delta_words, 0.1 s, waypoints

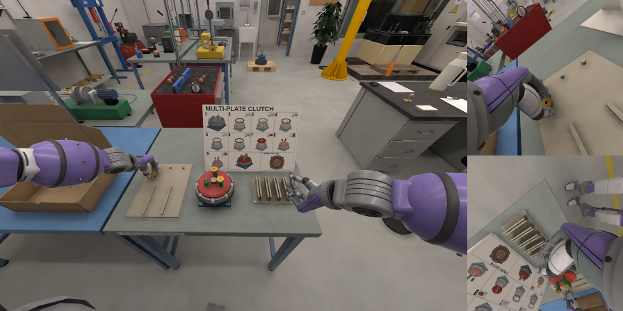R 185 417 292, -38 33 87, -3 93 -36, 14, tips 14 23 124, 24 50 125, 7 52 125, -10 43 56. L -367 557 447, 0 100 0, -1 0 -100, 20, tips 15 -27 124, 24 -62 126, 6 -63 125, -10 -40 66. Base. Head 14 45. Camera 1437, 0 70 71, 100 0 0

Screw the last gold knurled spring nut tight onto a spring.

R left 1 tipright 1 open 1t500500500i500500501m500500500r500499501 L up 2 close 16t501484496i499506498m500505498r500500497 B500500500 E500497
